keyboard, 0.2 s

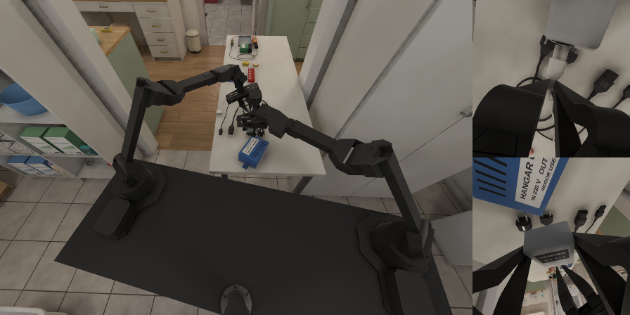R 70 569 548, -8 85 52, -99 -2 -13, 49. L 59 568 656, 35 94 -4, -93 34 -14, 6. Camera 694, 0 83 56, 100 0 0

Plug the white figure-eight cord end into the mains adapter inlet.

R> x5 L> a1 r1 s2 x5
